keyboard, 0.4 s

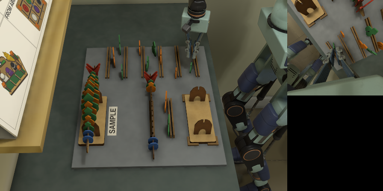R 177 991 1187, -1 100 0, -97 -1 25, 9. Base. Camera 1097, -1 72 70, 100 1 0

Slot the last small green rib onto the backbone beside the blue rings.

> d2 f29 s2 e1 z11
